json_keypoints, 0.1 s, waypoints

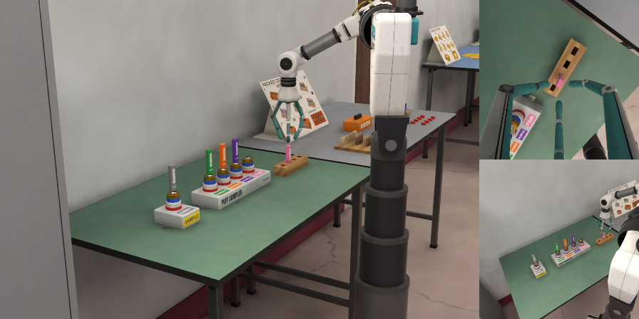R 322 -621 138, 0 0 -100, -90 43 0, 48, tips 0 -30 200, 26 15 199, -27 15 199. Base. Camera 182 1844 795, 13 -95 -29, -99 -13 -2
{"arm": {"points": [321.9, -620.3, 258.0, 352.7, -635.1, 138.0, 291.2, -606.1, 137.9], "thumb": [0.0, -30.1, 199.5], "index": [26.3, 15.3, 199.1], "middle": [-26.5, 15.2, 199.4]}, "base": [0.0, 0.0, 0.000]}

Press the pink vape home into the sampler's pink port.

{"arm": {"points": [317.7, -625.0, 252.4, 348.9, -640.4, 132.6, 286.9, -611.1, 132.3], "thumb": [0.0, -30.2, 199.3], "index": [26.2, 15.8, 198.6], "middle": [-26.4, 16.1, 198.7]}, "base": [0.2, -0.6, 0.000]}
